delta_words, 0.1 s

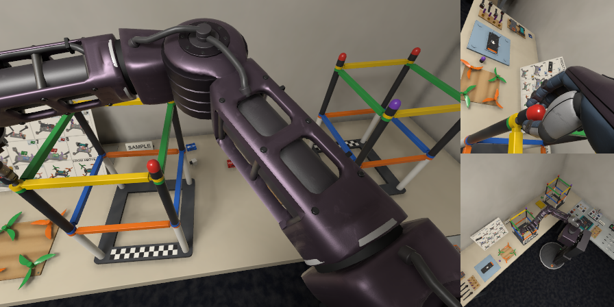R -385 301 237, -4 99 10, -92 -7 38, 14, tips 12 24 104, 20 51 105, 4 51 105, -9 36 47, -18 35 43. Base. Head -23 47. Camera 1480, 0 73 68, 100 0 0

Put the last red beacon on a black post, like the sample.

R right 1 down 3 close 13t500516495i498493497m500489495r500499500l501499501 B500500500 E500501
